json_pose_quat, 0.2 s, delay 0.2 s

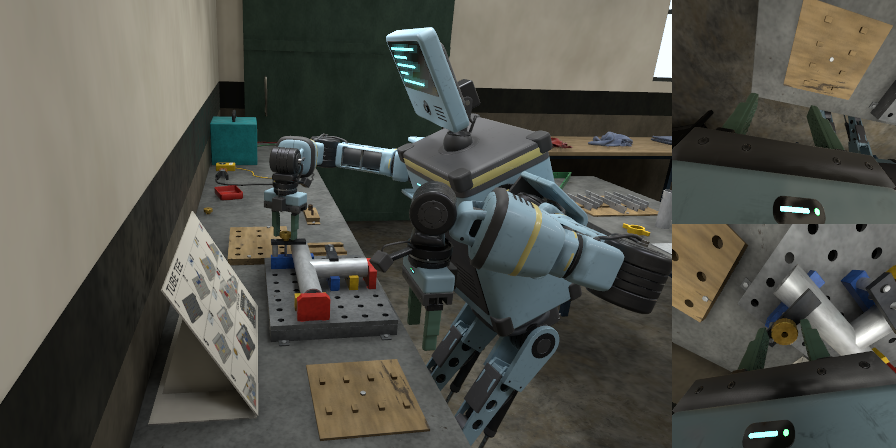R 490 -205 145, 0 0 -100, -76 65 0, 45. L 390 467 215, 0 0 -100, -11 -99 0, 69. Base. Camera 742 1139 649, -27 -91 -33, -96 27 4
{"right": {"position": [0.490, -0.205, 0.145], "rotation": [0.001, 0.416, -0.909, -0.001], "gripper": 0.045}, "left": {"position": [0.390, 0.467, 0.215], "rotation": [0.000, 0.998, -0.056, -0.001], "gripper": 0.069}, "base": [0.000, 0.000, 0.000]}

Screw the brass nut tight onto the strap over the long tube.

{"right": {"rotation": [0.000, 0.188, -0.982, -0.001], "gripper": 0.031}}
